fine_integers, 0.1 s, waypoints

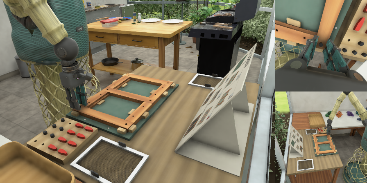R 565 -441 58, 0 -1 -100, -2 -100 1, 28. Base. Camera 1162 -937 493, -46 75 -48, 87 49 -5
56522,-44068,5790,31359,-365,-11,2819,0,0,0

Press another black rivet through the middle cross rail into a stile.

55773,-46796,7790,31348,-308,-37,2820,3,1,2
